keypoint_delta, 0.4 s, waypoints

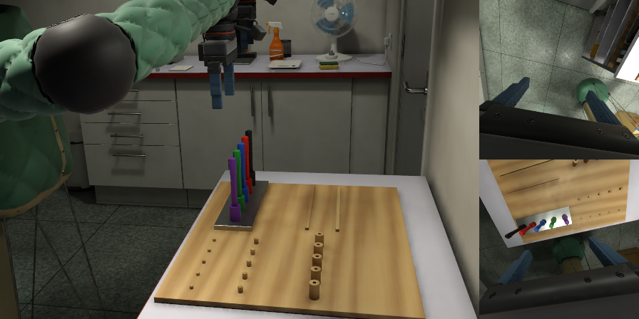R -44 255 1122, 1 100 0, -19 0 -98, 110. L 18 235 1813, 0 100 0, -18 0 -98, 110. Base. Camera 555, -1 34 94, 100 4 0

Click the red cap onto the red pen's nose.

R502499497497500501497499501 L500500499500499500500499500
